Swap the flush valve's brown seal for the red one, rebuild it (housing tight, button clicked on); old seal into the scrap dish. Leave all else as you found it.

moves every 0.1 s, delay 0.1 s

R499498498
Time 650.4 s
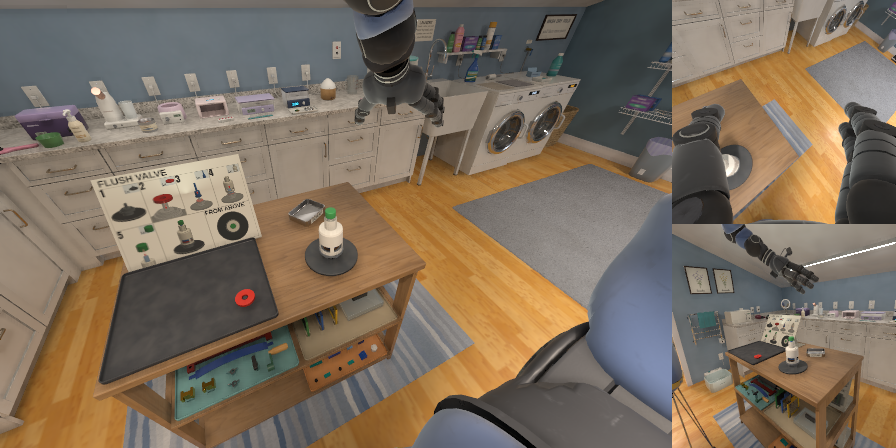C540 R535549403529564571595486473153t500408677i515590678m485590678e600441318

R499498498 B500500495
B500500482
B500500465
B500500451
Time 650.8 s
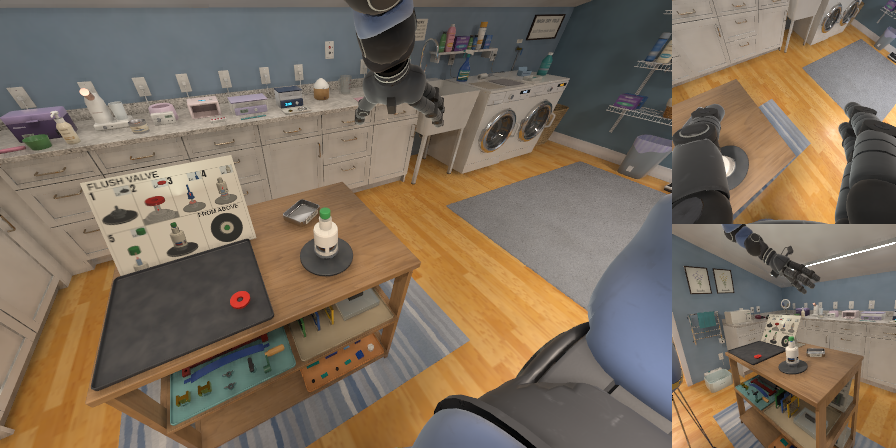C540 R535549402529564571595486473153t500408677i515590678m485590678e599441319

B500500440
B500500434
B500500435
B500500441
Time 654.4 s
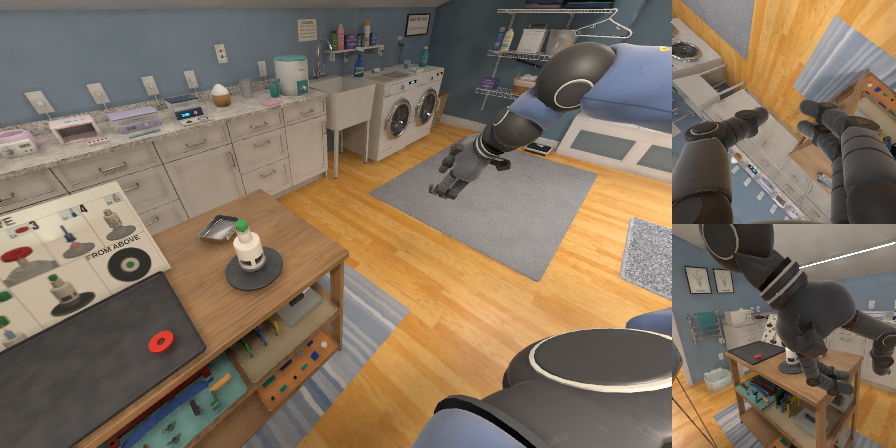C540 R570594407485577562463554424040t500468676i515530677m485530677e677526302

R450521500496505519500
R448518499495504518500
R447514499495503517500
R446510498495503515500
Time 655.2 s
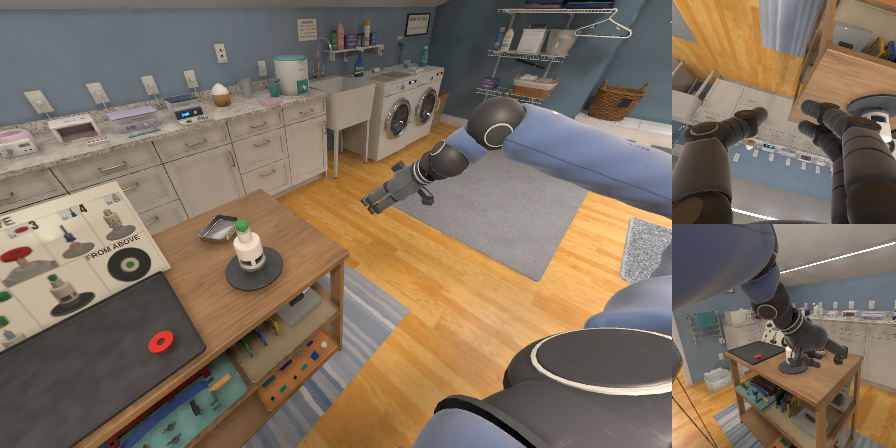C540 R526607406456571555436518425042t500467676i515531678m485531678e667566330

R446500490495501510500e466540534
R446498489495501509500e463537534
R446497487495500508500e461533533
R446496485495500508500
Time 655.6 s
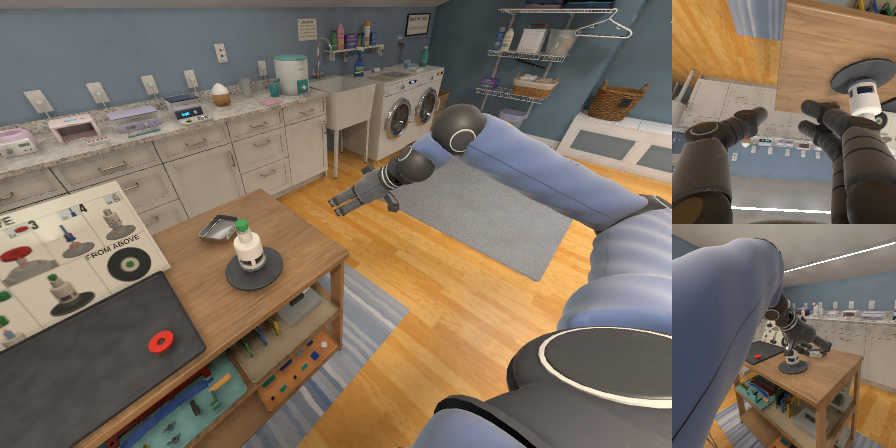C540 R503607402446568550434502425042t500467676i515531678m485531678e651585347

R447496483495500507500
R448494481494500507500
R449493480495501506500
R449493478495501505500
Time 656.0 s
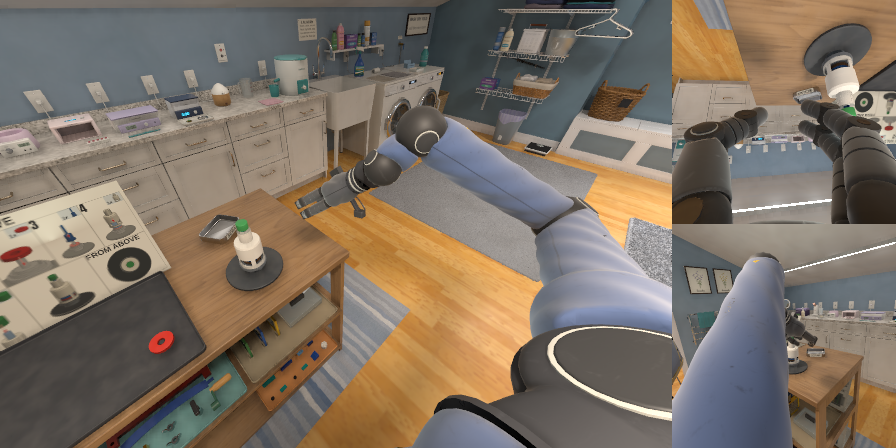C540 R481606396439566545434489426042t500467676i515531678m485531678e630596362

R450493476495501504500
R451494475495501503500e451494528
R454494475496501502500e458478527
R458494476496502501500e463466526
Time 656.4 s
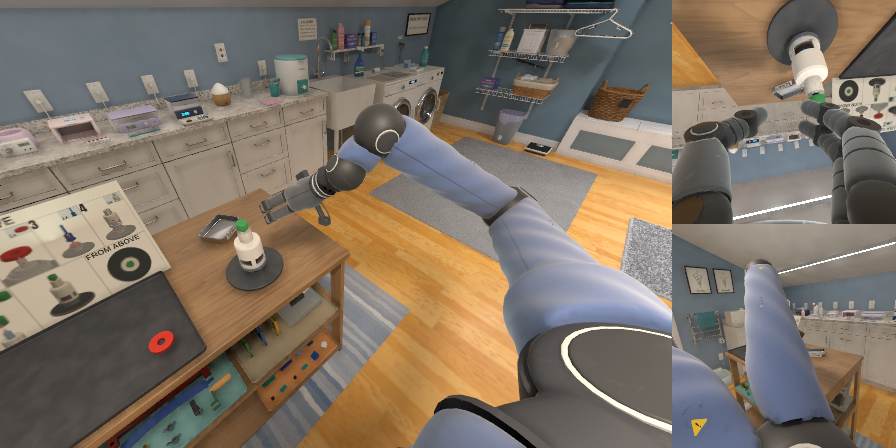C540 R460604386436565541433480428042t500467676i515531678m485531678e607598376

R467495479497503500500e470464522
R477496485498503500500e477469514
R487497490e490480507
hold
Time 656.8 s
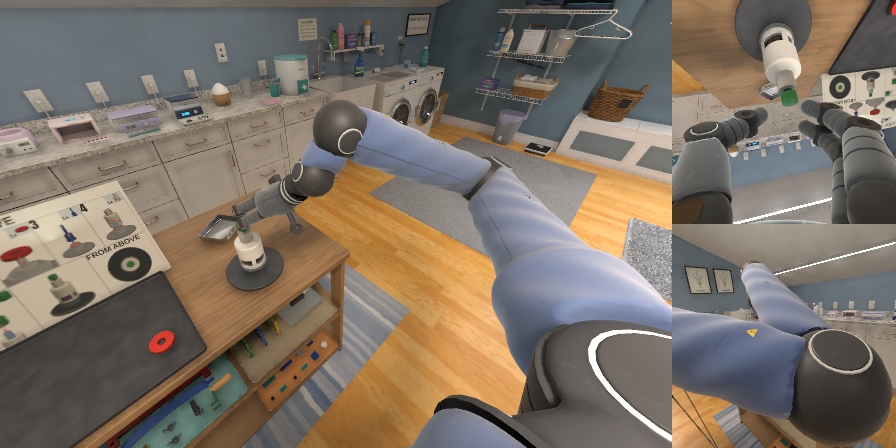C540 R448603379437566541431477432042t500467676i515531678m485531678e592583386

R499498498
R500498499500500500500
hold
R499499498
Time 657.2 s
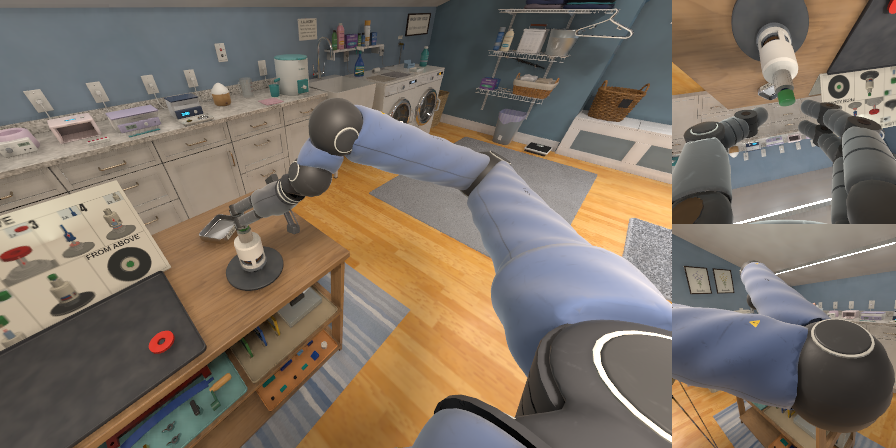C540 R447602378437566541431477432042t500467676i515531678m485531678e590580387

hold
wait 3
R499498498
R499497497
hold
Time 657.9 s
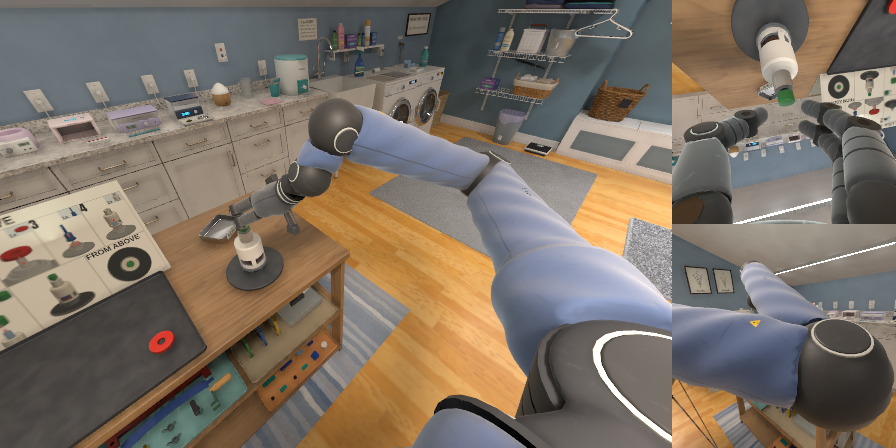C540 R447602378437566541431477432042t500467676i515531678m485531678e590580387

hold
hold
R492504503e504497499
R484511509e501492499
R478515513e500489500
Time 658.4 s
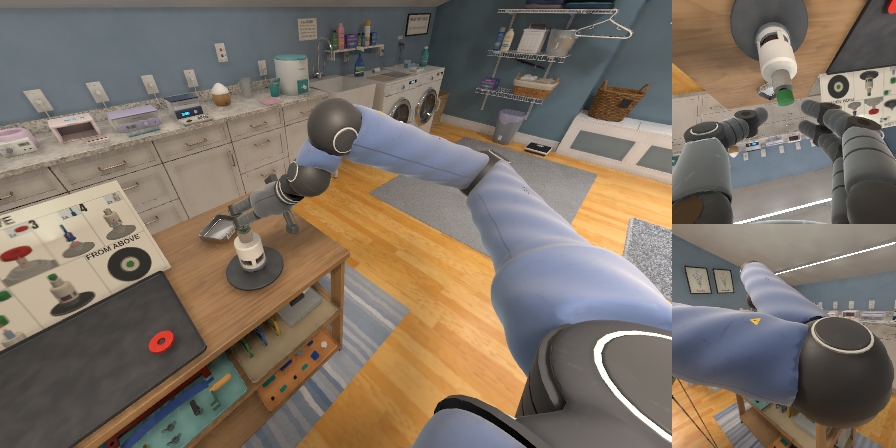C540 R446603379437566541431477432042t500467676i515531678m485531678e589579388

R477517514500500500500e501487501
R481516511e501489500
R486513507t500503500i500497500m500497500e501499499
R492506503t500511500i500489500m500489500
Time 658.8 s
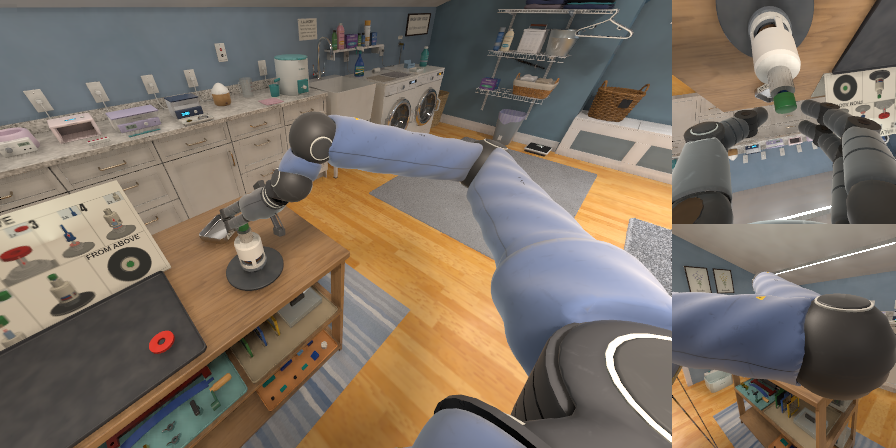C540 R437610385438567542430477432042t500467676i515531678m485531678e587573389

R496503500
R498500500t500511500i500489500m500489500
R498500499t500503499i500498499m500498499
Rt500514494i500488495m500492496
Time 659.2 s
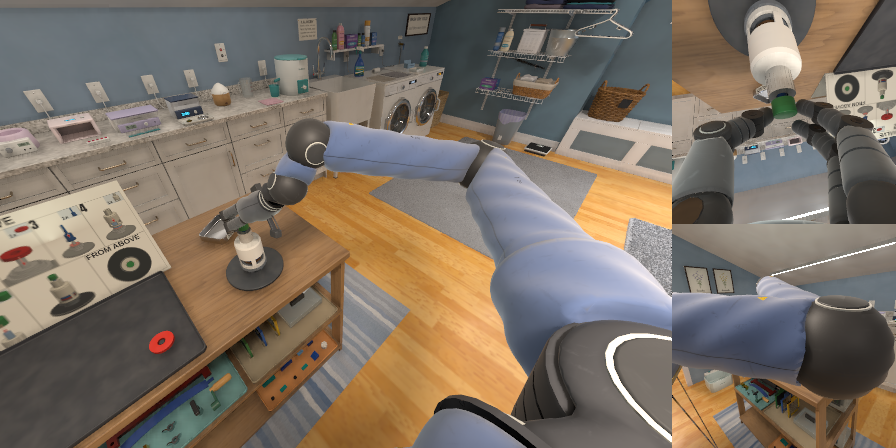C540 R435612386438566541430477432024t500476677i515524678m485521678e587574389

R499500499t500524488i500479491m500485493
Rt500526487i500476490m500484493
Rt500525488i500472490m500487495
Rt500523489m500493498
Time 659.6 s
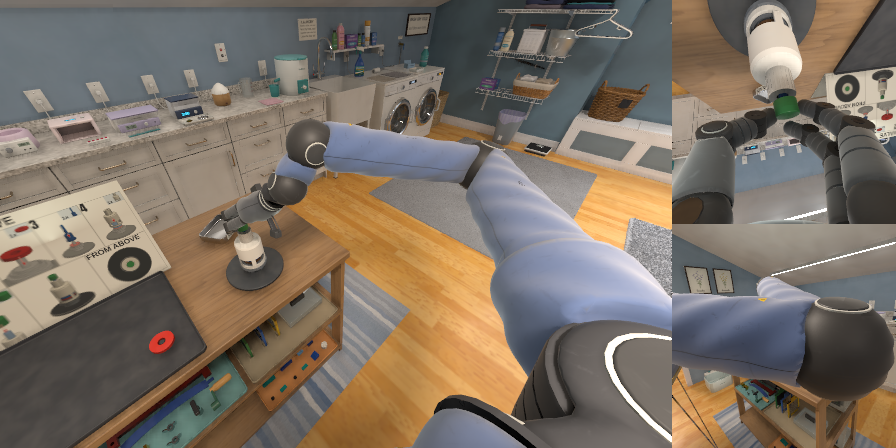C540 R435613386438566541430477432014t500481674i515526678m485508672e587574389

R499496498t500523490i500470489
R499492498i500469489
R499489498
R499487498
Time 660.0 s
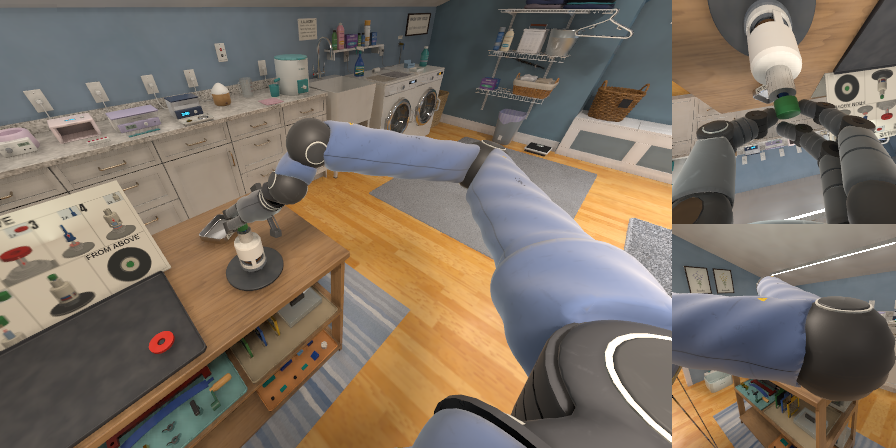C540 R435612386438567541430476432010t500482675i515526678m485501670e587574389

R498486498t500524489i500468488m500499500e501485501
R498483499e503474501
R499482499i500465486m500498500e505476501
R500481499e504482500
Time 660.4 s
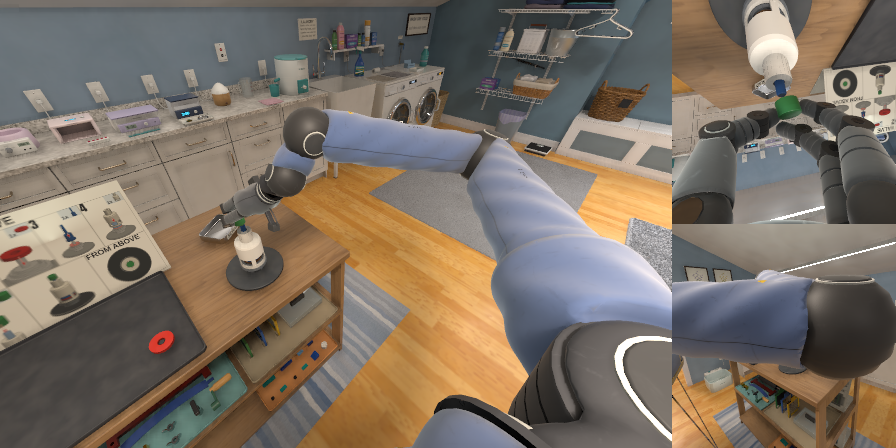C540 R434606386438566541430477432008t500484674i515528679m485500670e586566390

R500486499e502491499
hold
hold
hold
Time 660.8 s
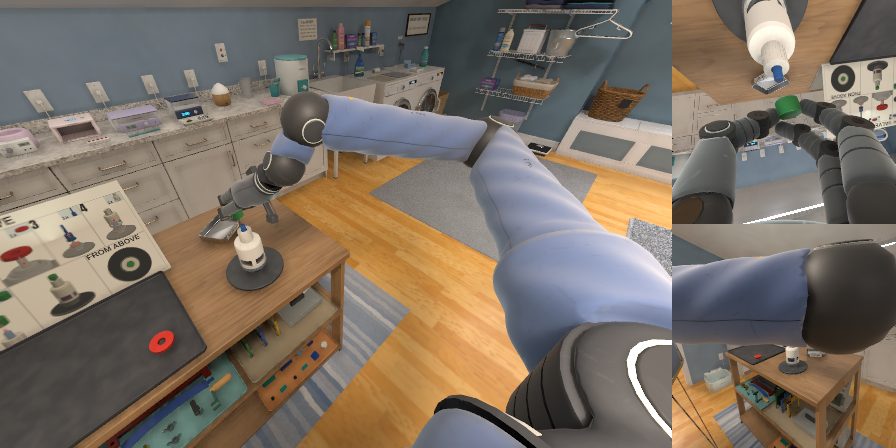C540 R434601386438566541430477432007t500484674i515528679m485499670e586561391

R507499503500501499500t500521490i500464485
R516502509500502499500
R526509515500503500500
R533517520500504500500
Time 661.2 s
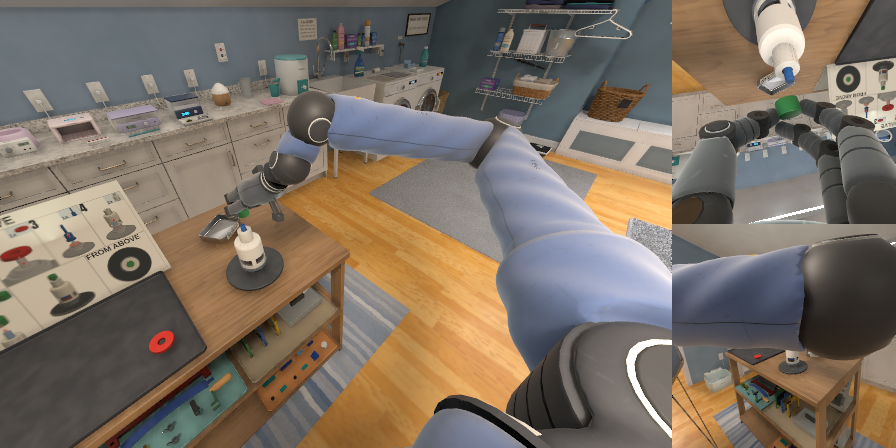C540 R439603389439567542429477433007t500484674i515528679m485499670e589561390

R534524521501505499500
R531529519501505499500
R528534517500504500500e540521480
R527536516501504500500
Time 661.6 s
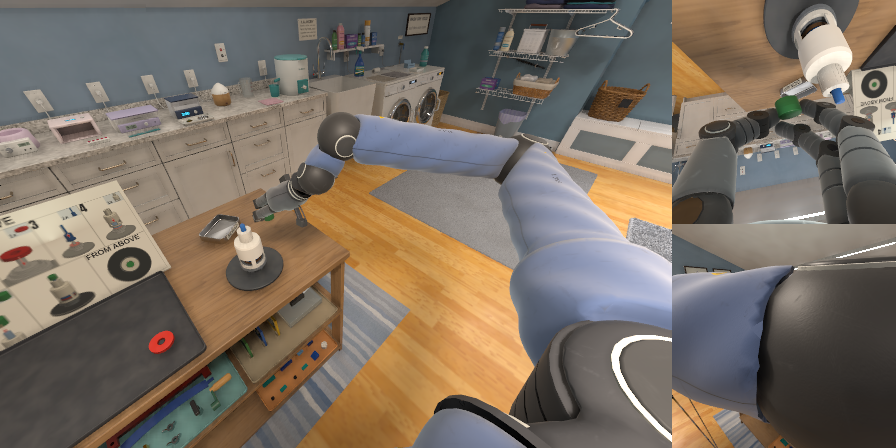C540 R453614398443567547424478438007t500484674i515528679m485499670e604568383

R526538515501505500500
R524540514501505500500
R522541513501505500500t500520491i500463484
R521541511501505500500e526519481
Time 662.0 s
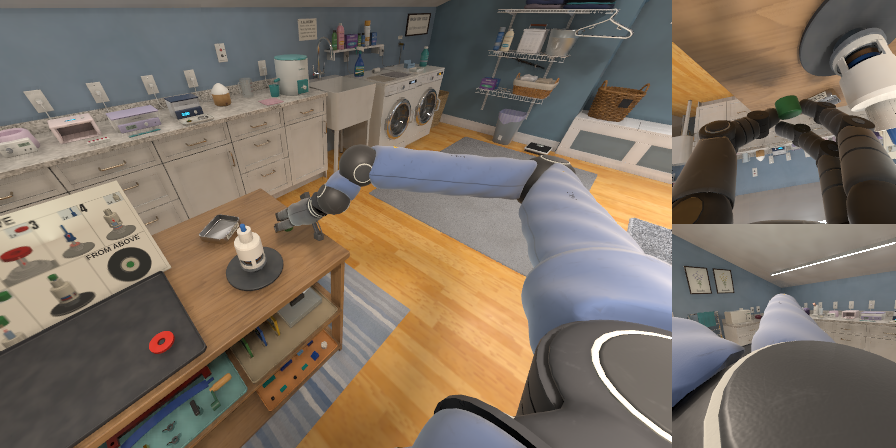C540 R464631406446567551420479444007t500484674i515528679m485499670e617577376

R518541509501504500500e522517482
R515539508501504500500
R509531504
R504522501501502500500
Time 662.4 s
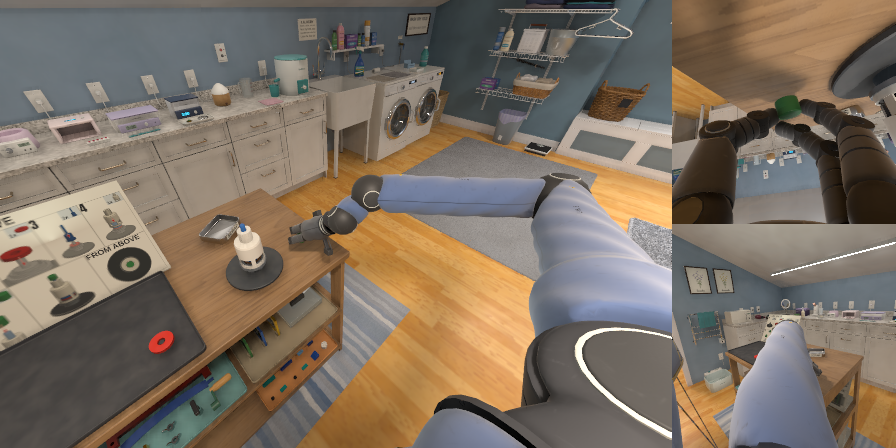C540 R471649410450567555417480449008t500483675i515528679m485499670e625585369

R501515499
R499512498t500516494i500472489
R500507499t500505498i500490497
R500503499t500499500i500501500m500501500
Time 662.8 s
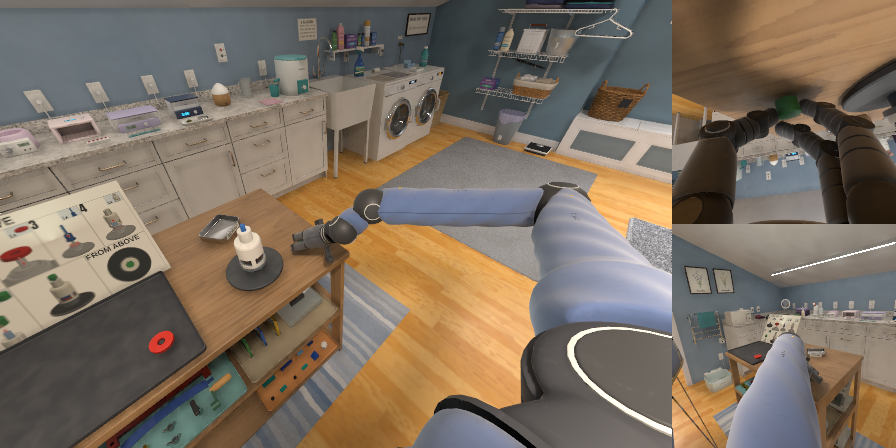C540 R472656411451567556416480450008t500483675i515528679m485499670e626589367

Rt500498499i500502500m500502500
Rt500497500i500503500m500504501
Rt500497500i500504500m500505501
Rt500487501i500510499m500523505
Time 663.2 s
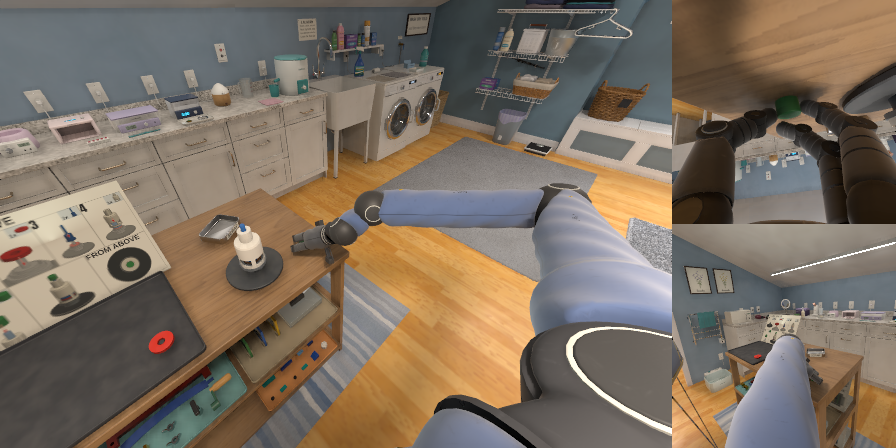C540 R472656411450567556416480450014t500480675i515530679m485501670e627590367

Rm500525506
Rt500490501i500506499m500523506
Rt500493501i500498499m500513503
R499494499t500493502i500493500m500507502
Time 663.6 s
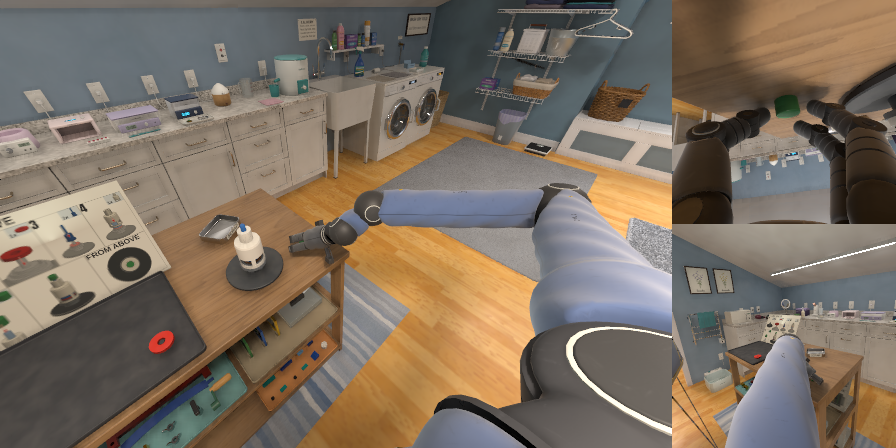C540 R472656411450567556416480449040t500470675i515539678m485526677e627590367

R499487499t500491502i500495500m500505501
R497477497496503501500t500487501i500506500m500512501
R494471495489507502500t500483500i500516500m500520501e481480517
R488468493484512502500t500483499i500520500m500521500e466482525
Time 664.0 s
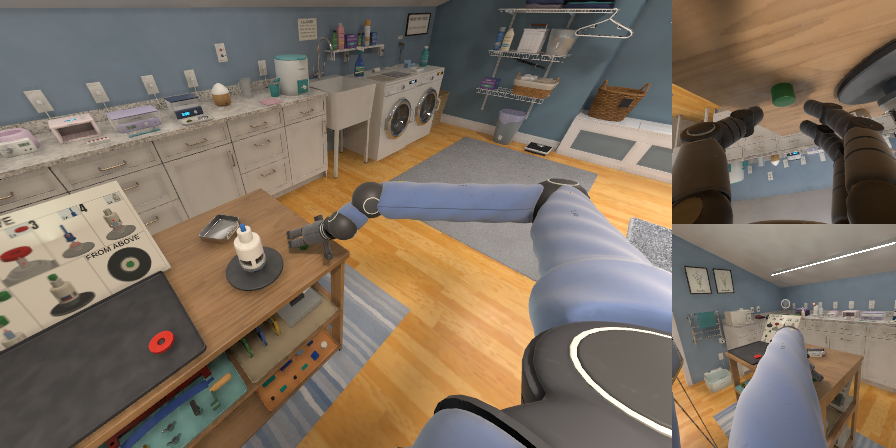C540 R471650410451568554415477453056t500458677i515537678m485536678e625588368

R484468492482515501500i500514500e455484529
R483469490482516500500
R483471489483516499500t500498500
R483473489483517498500
